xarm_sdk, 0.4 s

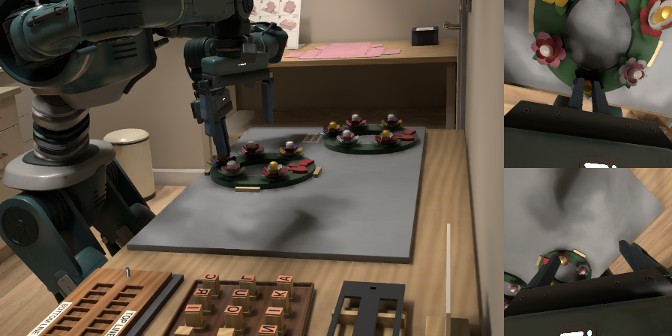R 371 -139 172, 0 0 -100, -70 -71 0, 110. L 271 68 64, 14 0 -99, 0 -100 0, 16. Base. Camera 702 -1291 453, -25 92 -29, 97 24 -7
right.set_servo_cartesian([370.7, -139.2, 172.4, 179.8, -0.1, -44.6])
right.set_gripper_position(847)
left.set_servo_cartesian([270.8, 68.1, 64.3, 179.9, -7.9, 0.2])
left.set_gripper_position(121)
base.move(0.0, 0.0, 0.0)

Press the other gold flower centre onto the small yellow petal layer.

right.set_servo_cartesian([370.6, -139.2, 172.8, 179.8, -0.1, -44.6])
left.set_servo_cartesian([270.3, 67.3, 68.2, 179.9, -8.0, 0.2])
left.set_gripper_position(0)
base.move(-0.2, 0.0, 0.0)
